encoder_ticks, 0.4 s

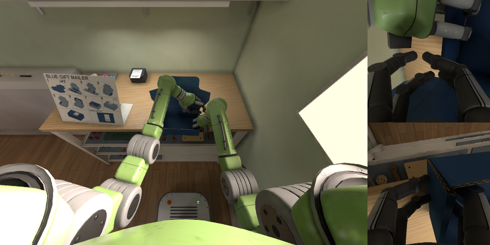R joints -7 -25 81 53 50 -118 -35, 514 -99 888, 18 19 -96, 7 97 21, 5, tips 19 -4 141, 18 16 142, -18 18 142, -18 -2 141. L joints -14 14 57 38 81 -117 -32, 579 -94 984, 0 -68 -73, 6 73 -68, 7, tips 18 -3 143, 18 -27 145, -18 4 141, -18 26 145. Torso joints 701. Base. Head 0 55. Camera 106 0 1537, 57 0 -82, 0 -100 0
1963,1763,2965,2649,2614,700,1649,5,19,-4,141,18,16,142,-18,18,142,-18,-2,141,1893,2204,2700,2482,2966,722,1688,7,18,-3,143,18,-27,145,-18,4,141,-18,26,145,701,0,0,2048,2048,2675

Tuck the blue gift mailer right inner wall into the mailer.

1963,1759,2965,2653,2614,702,1648,0,19,3,137,18,5,138,-18,2,136,-18,15,131,1894,2203,2698,2483,2964,723,1685,13,18,4,146,18,-25,147,-18,-4,146,-18,24,147,701,0,0,2048,2048,2675
